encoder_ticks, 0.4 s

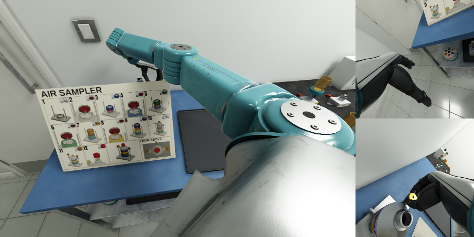R joints 94 30 -82 35 52 -113 122, 575 -467 1000, 0 -1 -100, -56 -83 1, 18, tips 15 30 124, 21 63 125, 4 63 125. L joints 5 10 -13 144 0 -106 16, 364 196 892, -6 0 -100, -100 0 6, 96, tips 15 12 123, 21 -106 124, 4 -106 125. Torso joints 305. Base. Head -53 46. Camera 118 -64 1362, 42 -55 -72, -80 -61 0
3119,2386,1111,2443,2644,758,3436,18,15,30,124,21,63,125,4,63,125,2100,2162,1906,3684,2053,838,2230,96,15,12,123,21,-106,124,4,-106,125,305,0,0,2048,1449,2570

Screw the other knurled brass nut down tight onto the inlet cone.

3132,2459,1059,2597,2683,780,3417,21,15,29,124,21,64,125,4,64,125,2103,2161,1905,3687,2052,833,2230,96,15,12,123,21,-106,124,4,-106,125,304,0,0,2048,1449,2570
